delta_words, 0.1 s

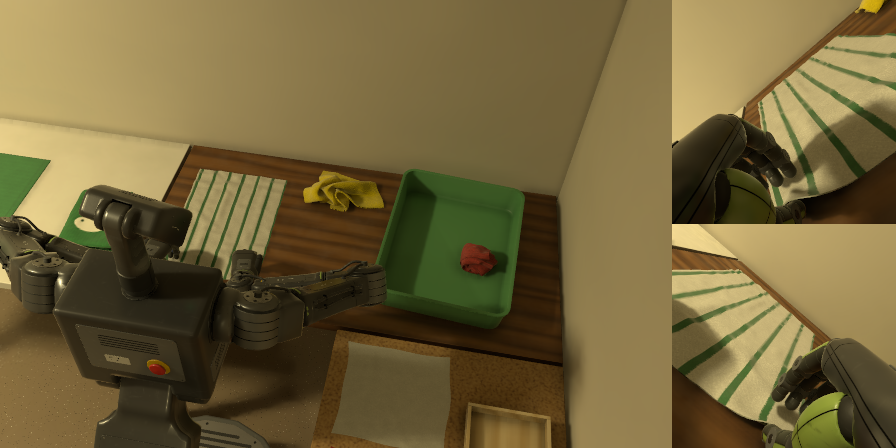R -215 1442 1188, -3 92 40, -2 -40 92, 21, tips 15 29 124, 21 65 125, 4 65 125, -13 66 122, -28 67 109. L -410 1446 1227, 10 92 37, -25 39 -89, 20, tips 15 -29 124, 21 -65 125, 4 -65 125, -13 -65 122, -28 -67 109. Base. Camera 2248, 2 72 69, 100 -2 0

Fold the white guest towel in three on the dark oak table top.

R left 2 near 7 tipnear 4 open 19t500490500i500509500m500509500r500509500l500510500 L left 2 near 6 tipnear 3 tipleft 1 open 24t500515500i500491500m500490500r500491500l500490500
